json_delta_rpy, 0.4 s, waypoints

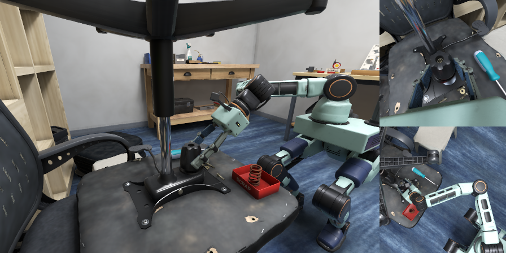R 702 -32 625, 73 -13 -68, -16 -99 1, 66. Base. Camera 942 390 886, -45 -83 -33, -88 47 0

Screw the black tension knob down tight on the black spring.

{"arm": {"position": {"x": 2.6, "y": 2.3, "z": 0.0}, "rotation": {"roll": 0.4, "pitch": -0.3, "yaw": -23.1}, "grip": 0.41}, "base": {"forward": 0.0, "left": 0.1, "turn_left": 0.0}}
